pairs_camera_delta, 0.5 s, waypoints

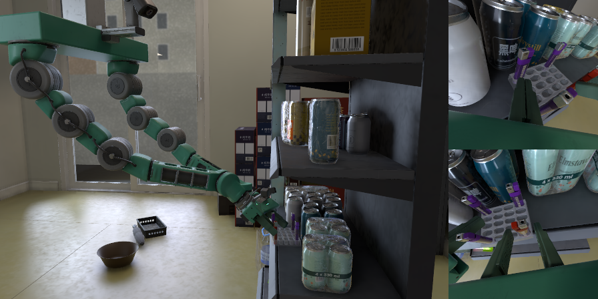R 176 285 1175, 71 70 7, -4 14 -99, 40. L 239 292 1268, 68 50 -54, -67 11 -74, 0. Base. Camera 497, -1 -99 -14

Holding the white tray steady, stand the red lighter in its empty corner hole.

R: position x=-13 y=-12 z=-1 rotation rx=+0.1 ry=-0.1 rz=+0.6 grip=+1 | L: position x=-4 y=+6 z=+2 rotation rx=+0.8 ry=+0.2 rz=+0.8 grip=+1 | base forward=+0 left=+0 turn_left=+0.0
